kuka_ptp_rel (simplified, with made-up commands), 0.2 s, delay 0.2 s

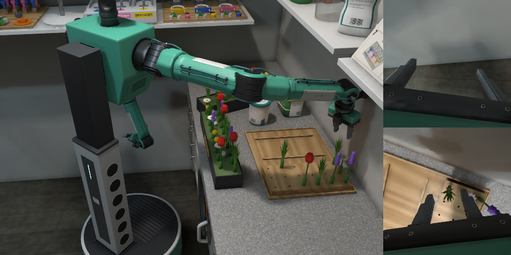R joints 51 94 -65 57 105 -66 -21, 402 -904 1101, 24 -8 -97, -30 -96 0, 49. L joints 33 4 -137 46 -140 90 -50, 330 286 587, 24 86 -44, 59 -49 -64, 110. Torso joints 798. Base. Camera -894 -1175 1939, 65 52 -56, 62 -79 -2

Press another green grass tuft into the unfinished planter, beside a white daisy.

R: PTP_REL {A1 -1.66, A2 -0.79, A3 -1.71, A4 -0.68, A5 2.14, A6 2.82, A7 -0.94}
